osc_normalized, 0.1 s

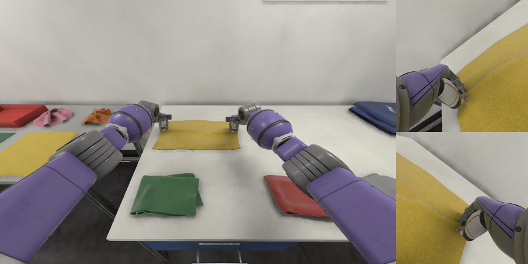R 743 -190 817, 3 0 -100, 100 -1 3, 2, tips 17 41 122, 21 58 125, 4 58 124, -13 55 122. L 756 185 817, 2 0 -100, -100 1 -2, 2, tips 16 -41 122, 21 -58 125, 4 -57 125, -12 -54 121. Base. Head 0 40. Camera 181 0 1288, 76 0 -64, 0 -100 0

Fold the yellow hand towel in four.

[0.000, 0.000, 0.018, 0.000, 0.000, 0.000, 1.00, 0.000, 0.000, 0.000, 0.000, 0.000, 0.000, 0.000, 0.000, 0.000, 0.000, 0.000, 0.000, -0.003, 0.000, 0.016, 0.000, 0.000, 0.000, 1.00, 0.000, 0.000, 0.000, 0.000, 0.000, 0.000, 0.000, 0.000, 0.000, 0.000, 0.000, 0.000, 0.000, 0.000, 0.000, 0.000, 0.000]
